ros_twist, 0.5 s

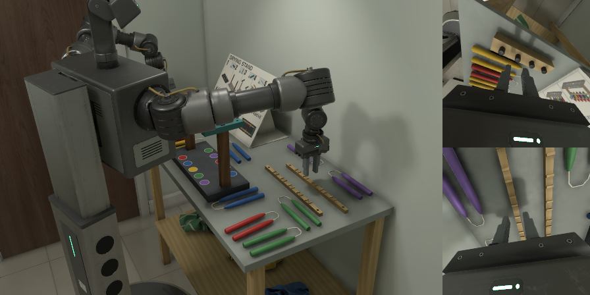R 558 -358 57, 0 0 -100, -96 29 0, 28. L 521 395 89, -1 -30 -95, 100 -4 0, 23. Base. Camera -570 -1146 904, 59 65 -48, 72 -69 -4

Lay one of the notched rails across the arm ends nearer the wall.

right_twist: {linear: {x: 0.000, y: -0.003, z: -0.073}, angular: {x: 0.00, y: 0.00, z: 0.00}}
right_gripper: {position: 0.028}
left_twist: {linear: {x: 0.000, y: 0.000, z: 0.000}, angular: {x: 0.00, y: 0.00, z: 0.00}}
left_gripper: {position: 0.023}
cmd_vel: {linear: {x: 0.000, y: 0.000}, angular: {z: 0.000}}
